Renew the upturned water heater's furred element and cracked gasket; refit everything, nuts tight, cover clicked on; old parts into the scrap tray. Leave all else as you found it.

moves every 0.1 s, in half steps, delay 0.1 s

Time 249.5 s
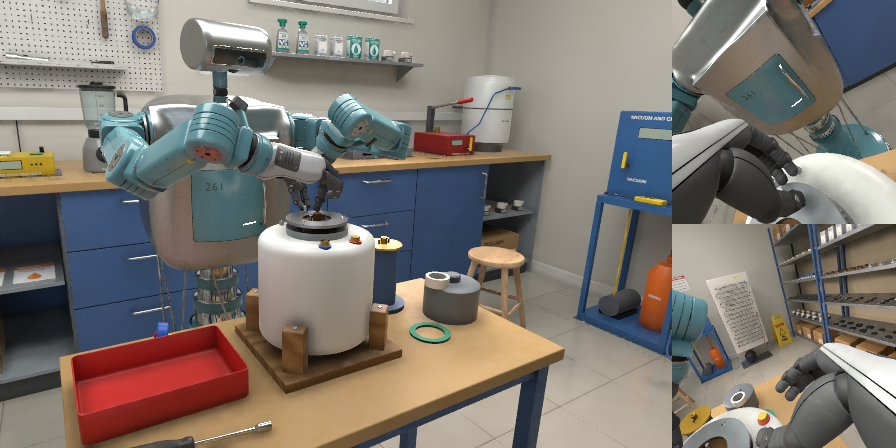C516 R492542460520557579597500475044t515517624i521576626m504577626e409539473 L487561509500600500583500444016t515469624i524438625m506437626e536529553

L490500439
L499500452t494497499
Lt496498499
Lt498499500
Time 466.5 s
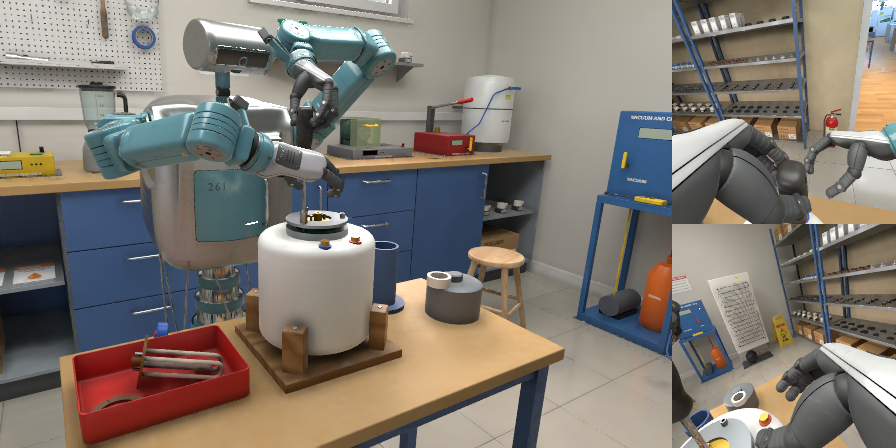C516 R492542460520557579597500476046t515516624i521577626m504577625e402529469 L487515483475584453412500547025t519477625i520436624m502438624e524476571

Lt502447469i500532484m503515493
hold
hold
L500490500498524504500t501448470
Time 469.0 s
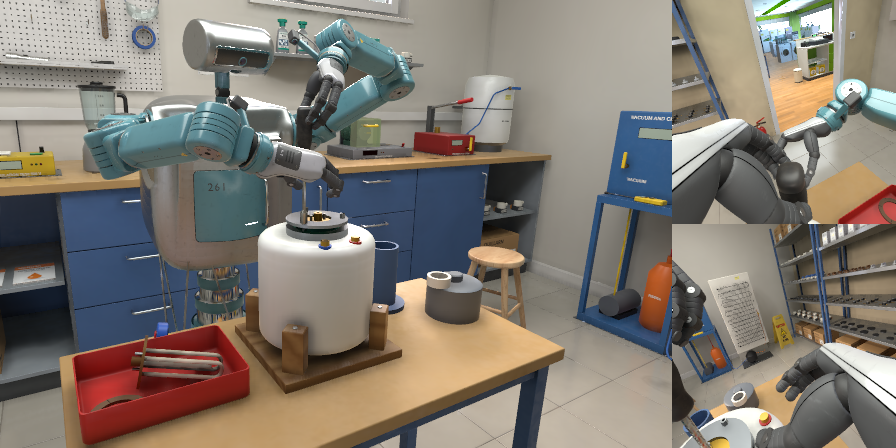C516 R492542460520557579597500476046t515516624i521577626m504577625e402529469 L487514483455587479462502592041t516482624i521425625m504426625e539492575

L495500492500594474500
L493500495496594474500e476526436
L496500496492592475500
L496500498488592477500
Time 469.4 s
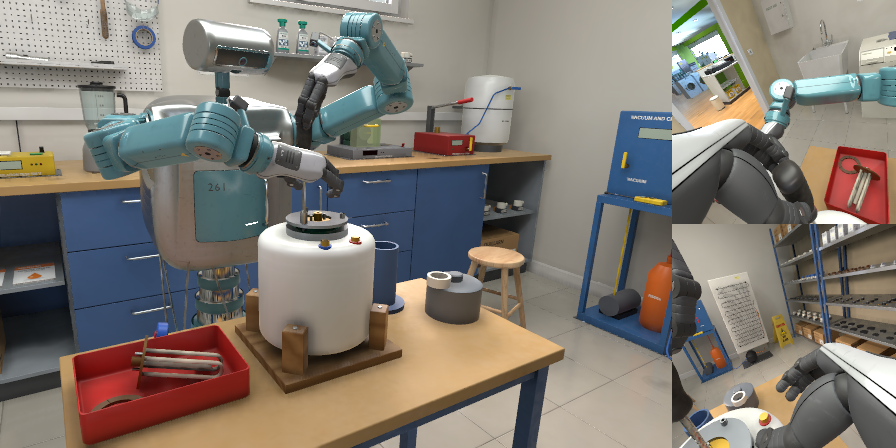C516 R492542460520557579597500475046t515516624i521577626m504577625e402529469 L487514482467594506528503596041t515481624i521426625m504426625e537499562

L496502500484594477500
L496502500480594480500e446502443
L496502500478592482500
L496502502476592484500
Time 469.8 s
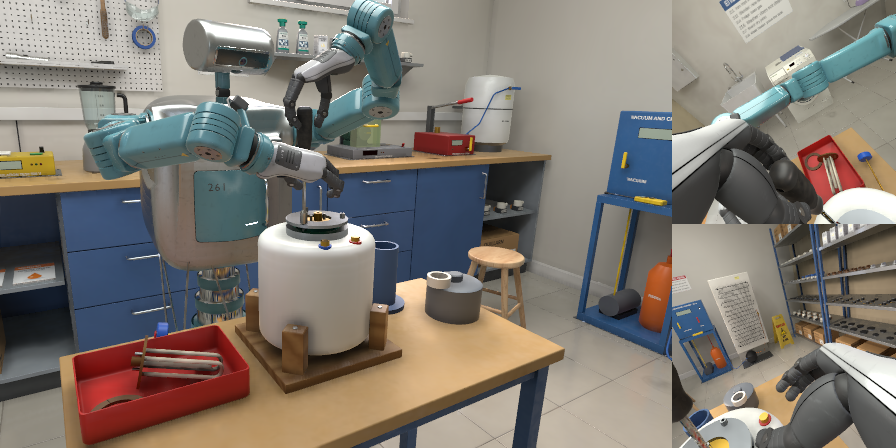C516 R492542460520557579597500476046t515516624i521577626m504577625e402529469 L487515482489599510582503557040t515481624i521426625m504426625e527502549

L496500502483572488500t500495500i500504500m500505500
L498500500491536493500
L500500500t500495500i500504500m500505500
Lt500495500i500504500m500505500
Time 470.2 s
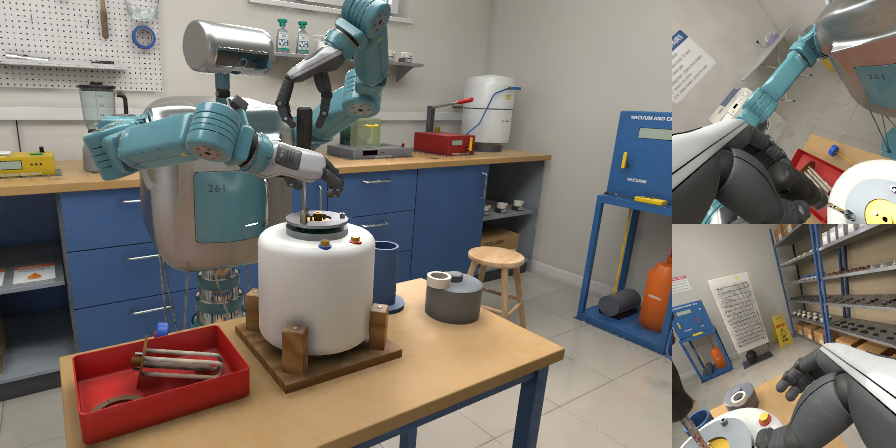C516 R492542460520557579597500476046t515516624i521577626m504577625e402530468 L486515482500600501599500511034t515478624i521428625m504429625e516501542

L502500500500500500500t500496500i500504500m500505500
L500500500t500496500i500504500m500505500
Lt499500500i500504500m500501500
Lt500499499i500499500
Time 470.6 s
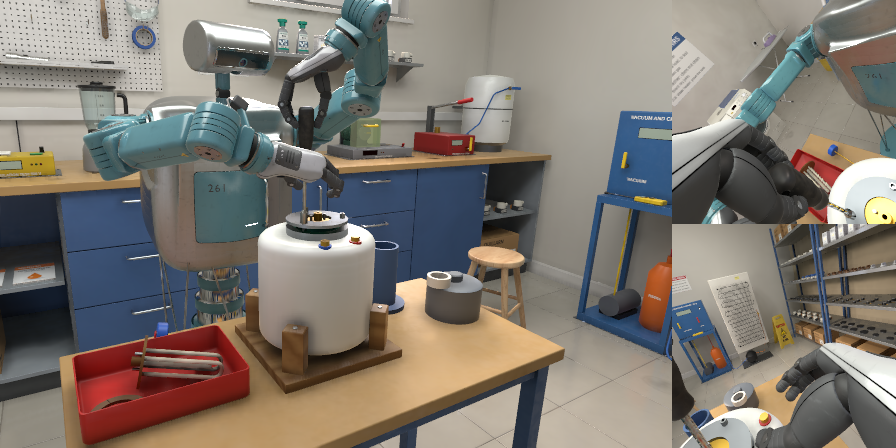C516 R492542460520557579597500476046t515516624i521577626m504577625e402530468 L487515482500600500599500510027t515475625i521432625m504434626e516501542

Lt501486496i500506498m500504498
Lt503473492i500514496m500509497
Lt503466487i499521493m500512495
Lt503468488m500513495
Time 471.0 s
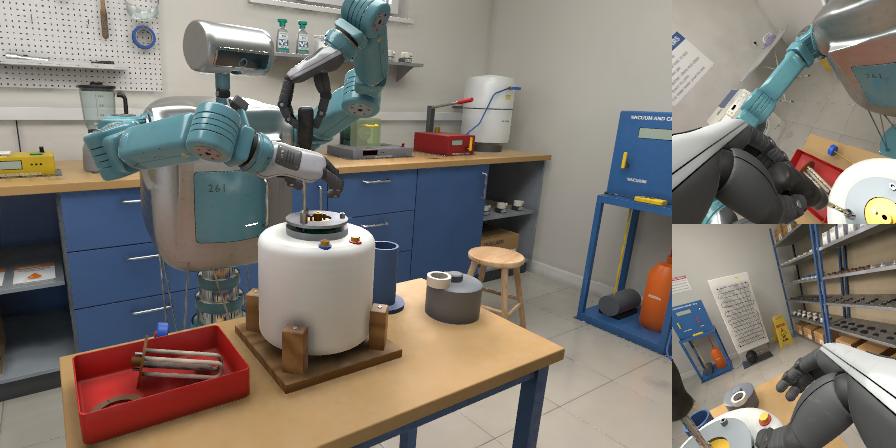C516 R492542460520557579597500476046t515516624i521577626m504577625e402530468 L487515482500600500599500510024t516472624i521433625m504434625e517501542

L500496500i499521492
L500488500m501513495
L500480500
L500478500
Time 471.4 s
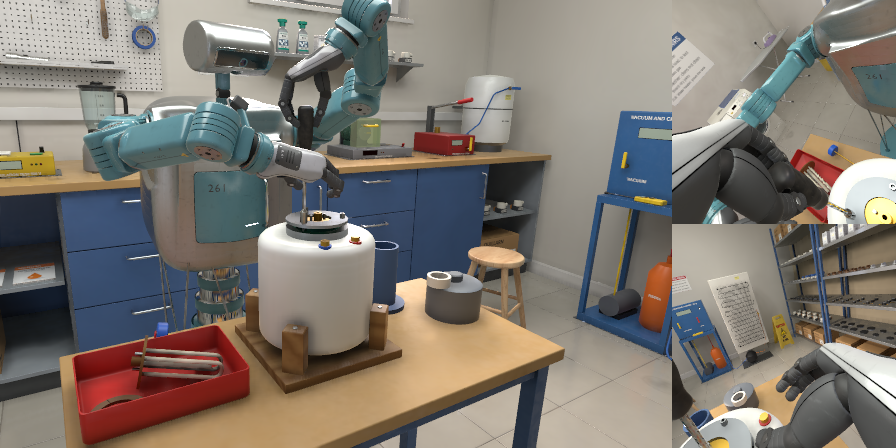C516 R492542460520557579597500476046t515516624i521577626m504577625e402530468 L487514482500600500599500510022t516472624i520434625m503435625e516500541

L498482500
hold
hold
hold
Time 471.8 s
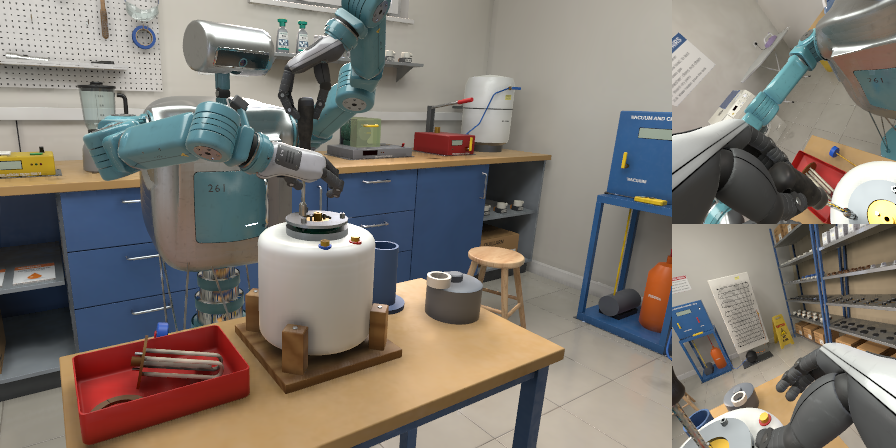C516 R492542460520557579597500476046t515516624i521577626m504577625e402530468 L486511482500600500599500510022t516472624i520434625m504435625e513498541

L501498512500474498500e547498530
L500496524500448498500e584504558
L501494536500434502500t502468487m501511496e590500576
L500494540500424502500
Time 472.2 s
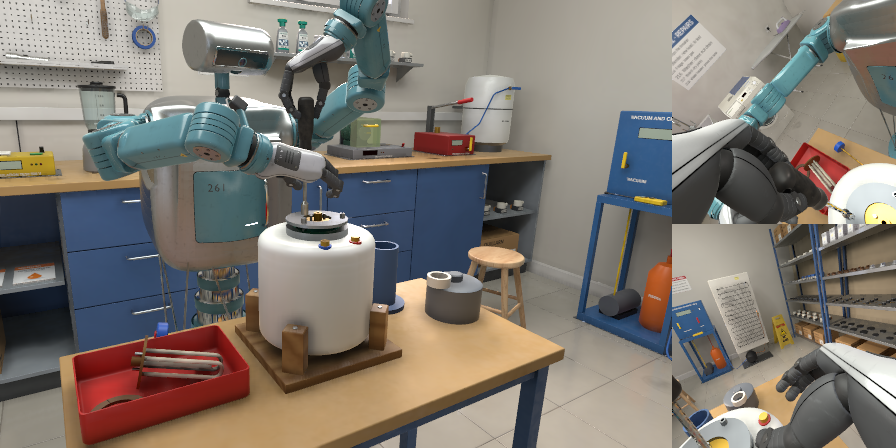C516 R492542460520557579597500475046t515516624i521577626m504577625e402529469 L487510484501600500596498528022t516472624i520434625m504435625e522498547

L498496542502416502500
L498494544502412502500
L498494544502412502500e526462578
L498494542502412500500e509452571
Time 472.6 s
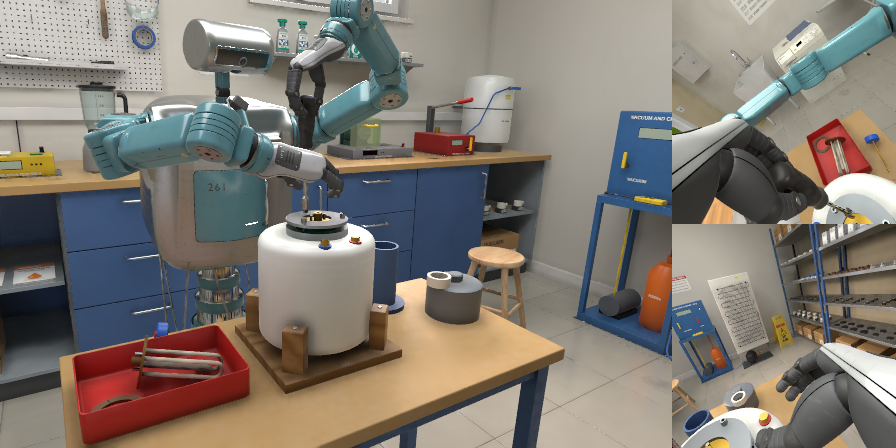C516 R492542460520557579597500476046t515516624i521577626m504577625e402529469 L487509493500600502565499576022t516472624i520434625m504435625e535495563

L498494540500416500500e496450559
L497496536500426502500e488456543
L499498530502440502500e485464530
L500500520502458502500
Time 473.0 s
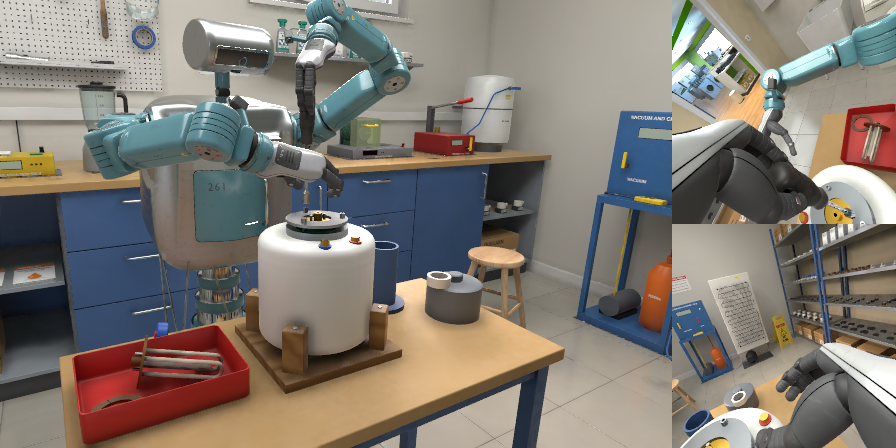C516 R492542460520557579597500476046t515516624i521577626m504577625e402529469 L486508502499600501511499599022t516472624i520434625m504435625e536485576

L499502512500472500500t501468487m501512495
L501506506
L500506502
L500506500
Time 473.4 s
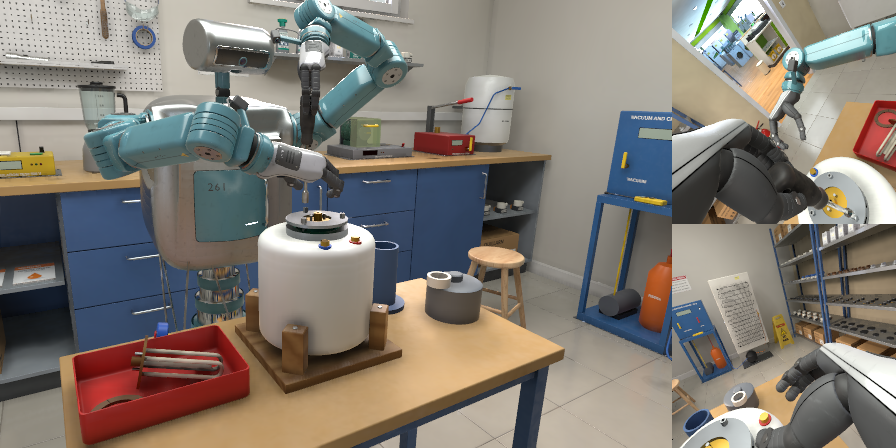C516 R492542460520557579597500476046t515516624i521577626m504577625e402529469 L486509505498600502488498599022t516472624i520434625m504435625e534482579

L500506498
hold
hold
hold
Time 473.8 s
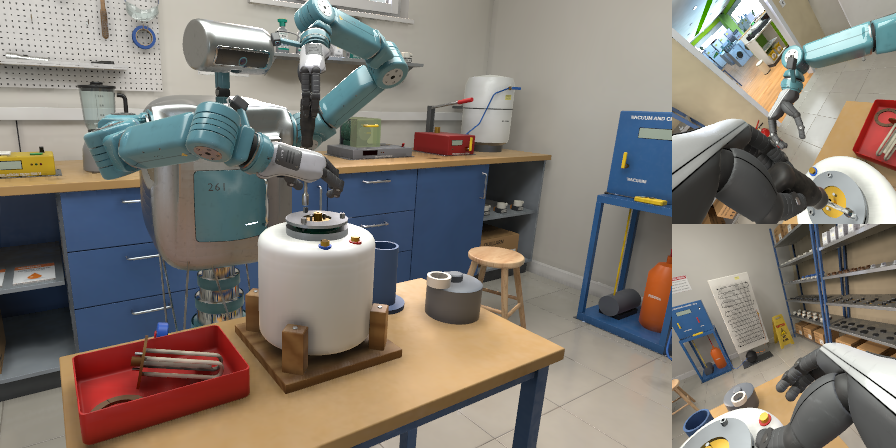C516 R492542460520557579597500476046t515516624i521577626m504577625e402529469 L487510505498600502488498599022t515472624i520434625m504435625e534482579

L500500502
L500502504
hold
L500500502
L500500502
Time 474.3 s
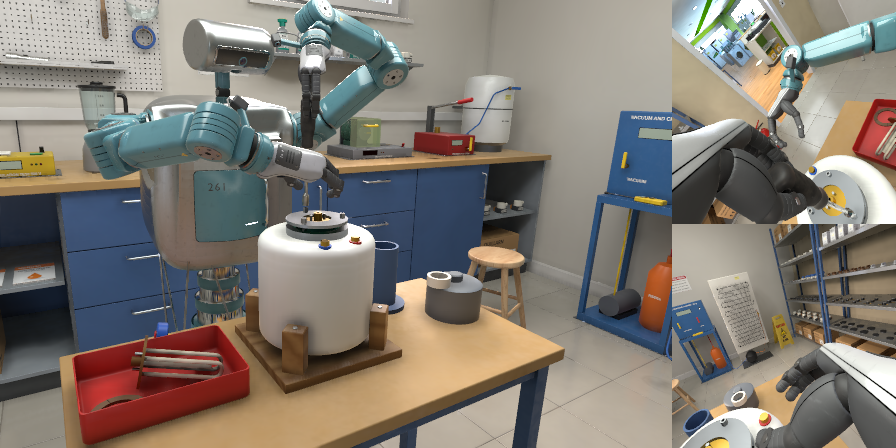C516 R492542460520557579597500476046t515516624i521577626m504577625e402529469 L487511505498600502488498599022t515472624i520434625m504435625e534482579

L500502502
hold
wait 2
L500502500
L500506500
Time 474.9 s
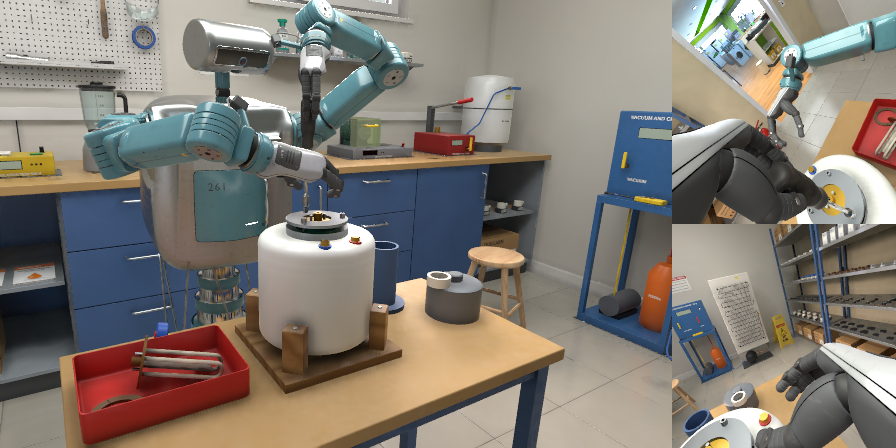C516 R492542460520557579597500476046t515516624i521577626m504577625e402529469 L487511505498600502488498599022t515472624i520434625m504435625e535483579

L500508500
L500508500500506500500
L500506500502534500500
L500506498502564500500
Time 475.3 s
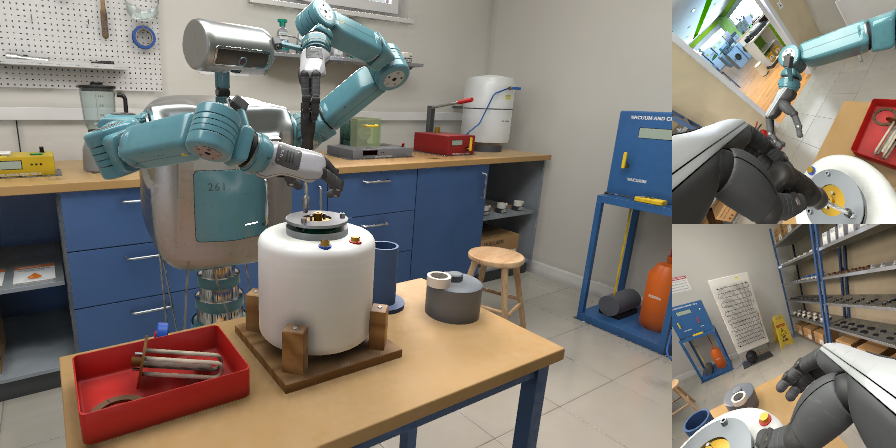C516 R492542460520557579597500476046t515516624i521577626m504577625e402529469 L487512505499600501493498600022t515472624i520434625m504435625e535483579

L504506498500580500500e529548489
L502506498500582500500
L500500498500582502500
L500500498502578502500
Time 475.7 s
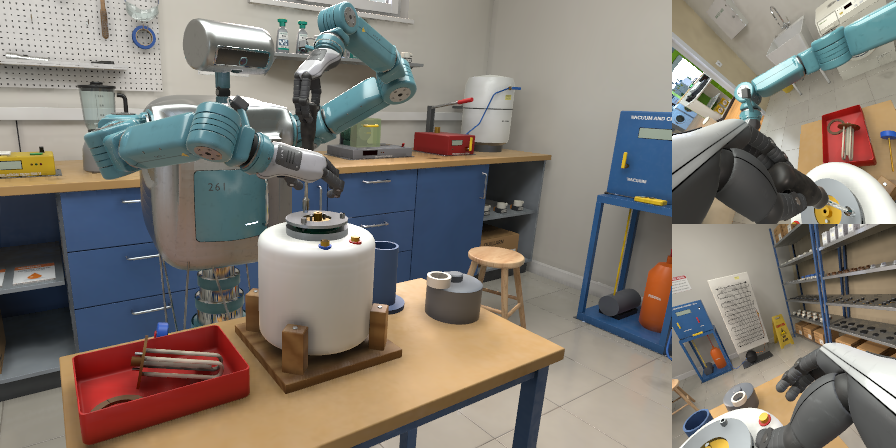C516 R492542460520557579597500475046t515516624i521577626m504577625e402529469 L487513505500600503547498588022t515472624i520434625m504435625e541492576

L500500498500550500500
hold
hold
L500500500500500500500
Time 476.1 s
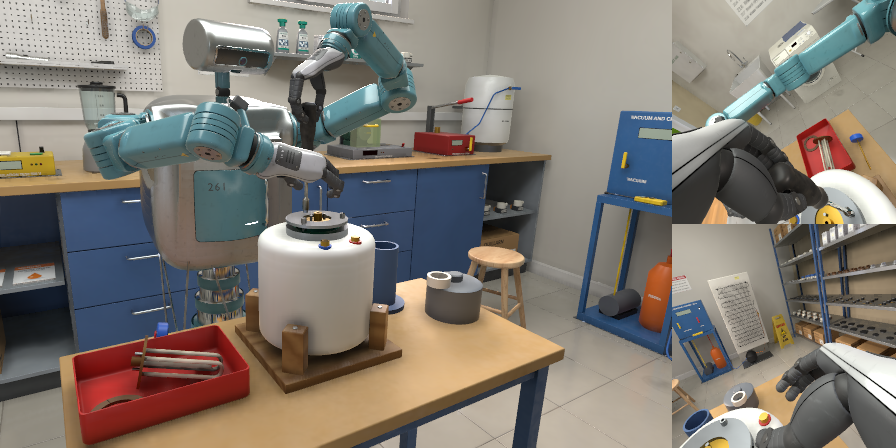C516 R492542460520557579597500476046t515516624i521577626m504577625e402529469 L487513505500600503571498571022t515472624i520434625m504435625e541498571

L502500500
hold
L500502500t504456476i499529487m500517492
L500508500t506450470i499534483m500520490
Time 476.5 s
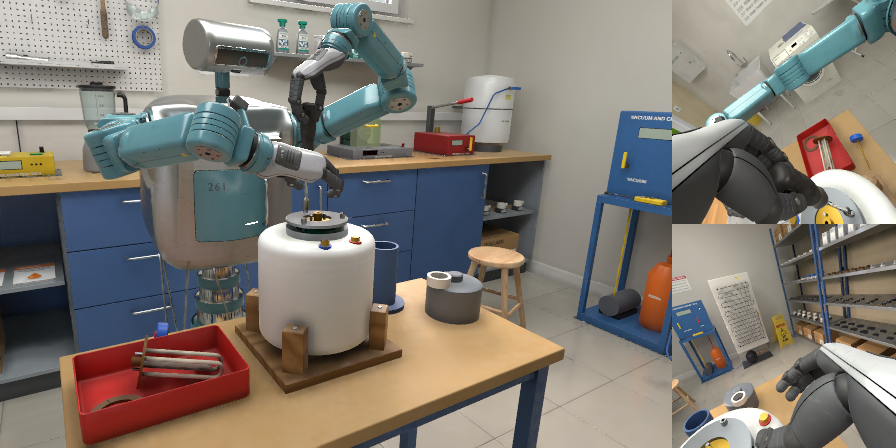C516 R492542460520557579597500476046t515516624i521577626m504577625e402529469 L487513505500600503571498571022t515472624i521434625m504435625e541498571

L500510500t502472489i499518494m500510496
Lt501501500i497500500m501500500
Lt501502500i499499500m501499500
Lt501502500i499498500m501498500
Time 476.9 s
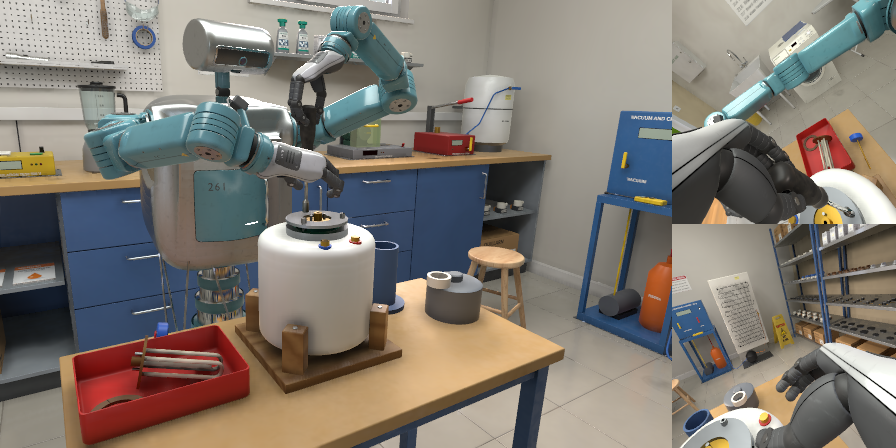C516 R492542460520557579597500476046t515516624i521577626m504577625e402529469 L487514505500600503571498571024t515473624i522433625m503434625e542499571

Lt500501500i499498500m501498500
Lt500502500i499497500m501497500
Lt500508500i499492500m501492500
Lt500507500i500493500m500493500
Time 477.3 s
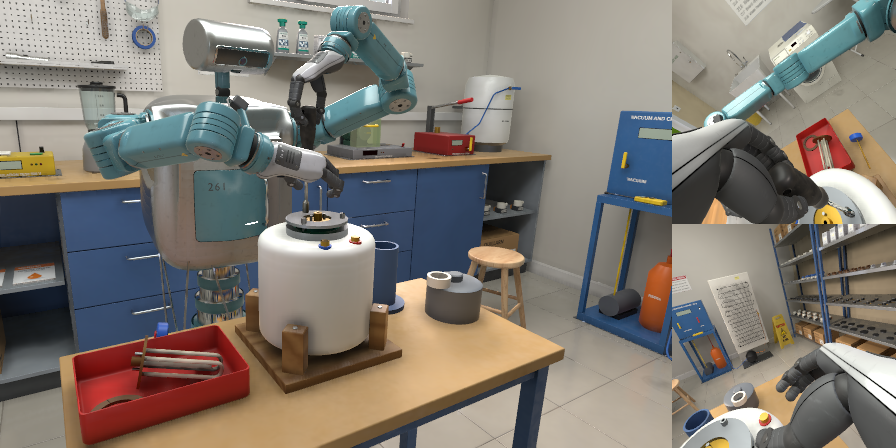C516 R492542460520557579597500476046t515516624i521577626m504577625e402529469 L487514505500600503571498571029t515475624i521430625m504432625e541499571

Lt500505500i500496500
Lt500501500i501500500
L500500500500480504500e502488518
L502500500503444514500
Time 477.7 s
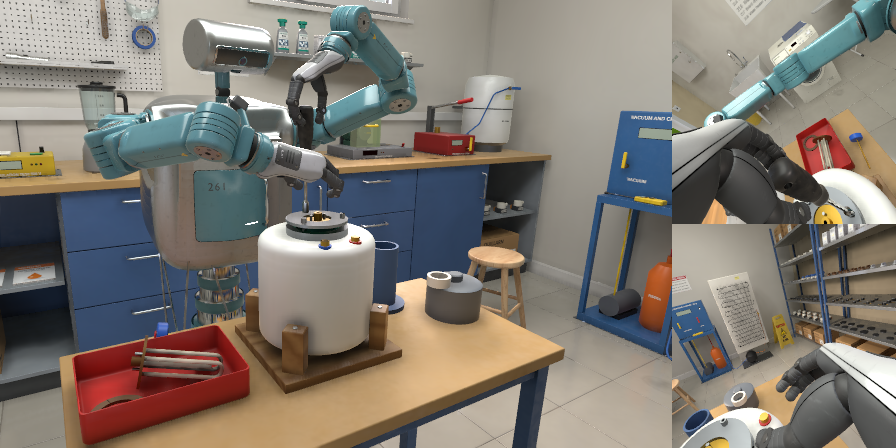C516 R492542460520557579597500476046t515516624i521577626m504577625e402529469 L487514505500600503570498572041t515481624i521425625m504425625e541499571

L504500502504418520500
L504502504502408522500
L502502504500408522500e496468547
L502500504500408524500
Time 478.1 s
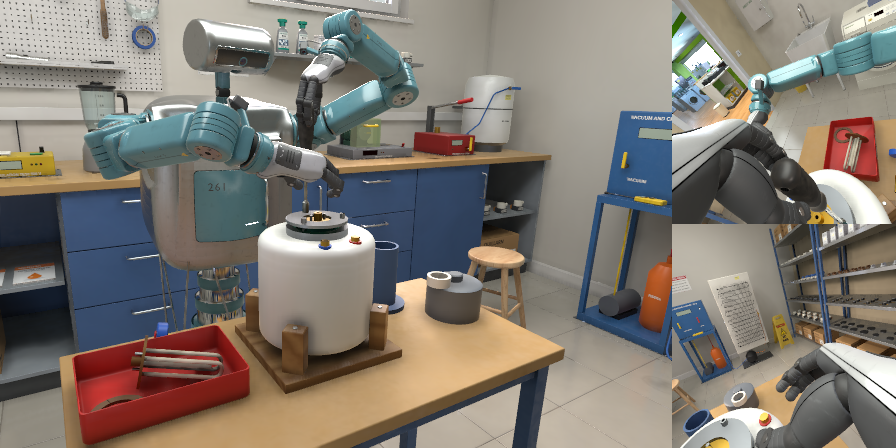C516 R492542460520557579597500476046t515516624i521577626m504577625e402529469 L487515505485599501519502598041t515481624i521425625m504425625e543495580

L500500504498408522500
L500502504494406521500
L498502504490408519500e465448511
L497500506486408517500
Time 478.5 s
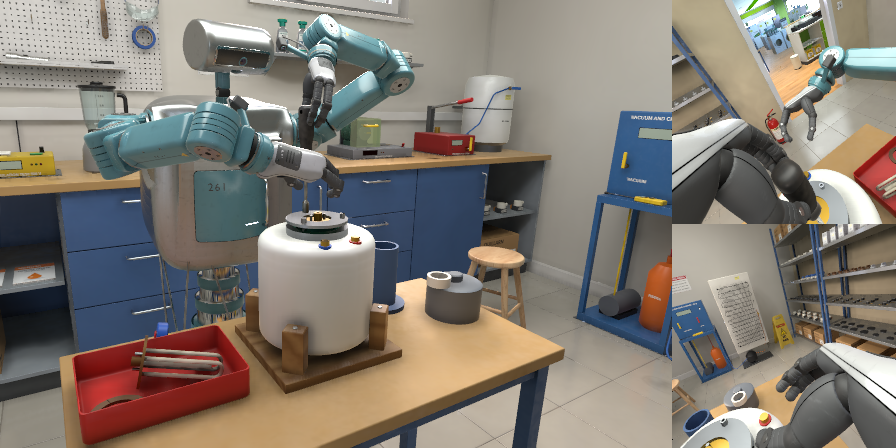C516 R492542460520557579597500476046t515516624i521577626m504577625e402529469 L487515505474595484453503588041t515481624i521425625m504425625e540487586

L497500506481408514500e452450478
L496502504479406512500
L494502505479406512500
L492502505479408512500
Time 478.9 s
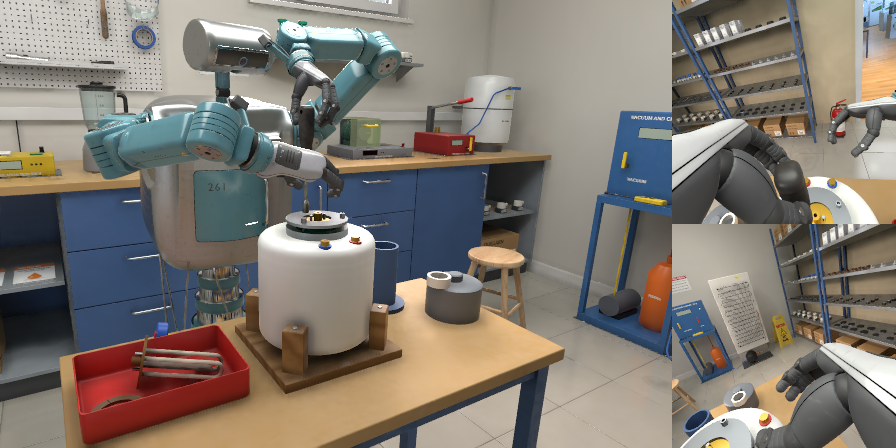C516 R492542460520557579597500476046t515516624i521577626m504577625e402529469 L487515506485589457408504539041t515481624i521425625m504425625e530476583

L494502503485428509500t500495500i500504500m500505500
L498500500492464505500
Lt500495500i500505500m500505500
L500500500500498500500t500496500i500504500m500505500
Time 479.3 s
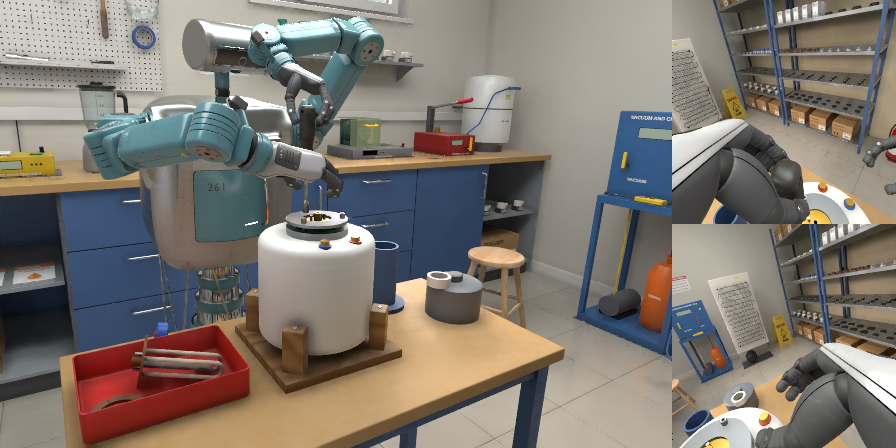C516 R492542460520557579597500476046t515516624i521577626m504577625e402529469 L486515506501584446400500499033t515477624i521429625m504429625e517469575

L498500500500500500500t500496500i500504500m500505500
Lt500501500i500499500m500505500
Lt501491498i499506499m500503499
Lt503469489i499519494m500510496
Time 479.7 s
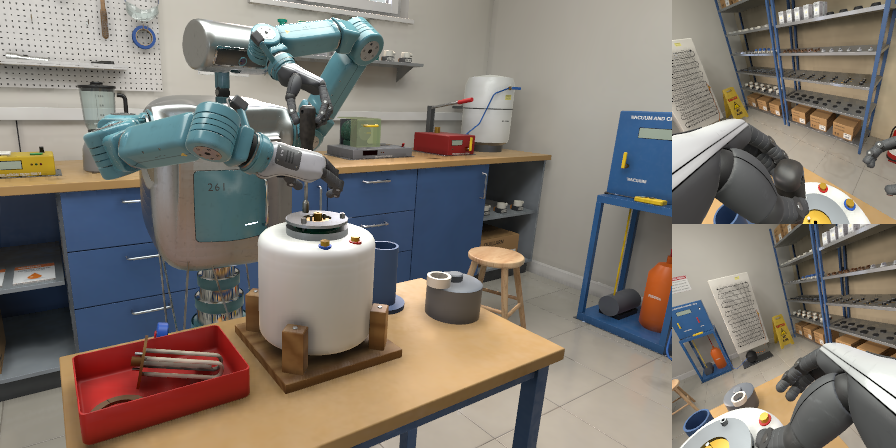C516 R492542460520557579597500476046t515516624i521577626m504577625e402529469 L486515506501584446400500499030t515477625i521430625m504433626e516468575

Lt505458482i499526490m500513494
hold
L500498500i499526490m501515494
L500494500t505463483
